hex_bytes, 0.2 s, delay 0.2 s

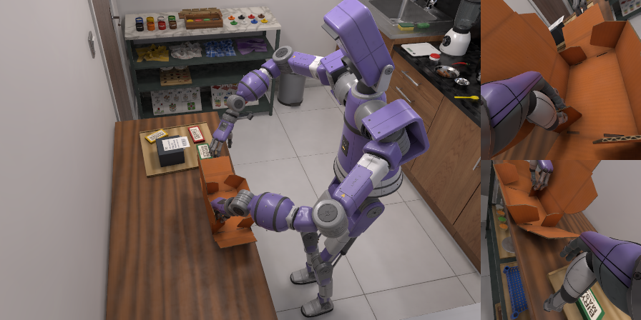R -51 1126 1289, -3 100 -6, -56 -7 -82, 85, tips 15 -3 124, 21 97 125, 4 97 125, -12 98 122. L -48 1137 907, -10 99 -2, 69 5 -72, 0, tips 15 -41 123, 22 -54 125, 6 -52 124, -11 -43 55. Base. Camera 2030, 2 67 74, 100 -2 0

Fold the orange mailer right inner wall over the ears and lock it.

90F8D476A7E47F485D1D6800800800800800800800800800800800800800800800800800800FFF800800800800800800800800800800800800800800800
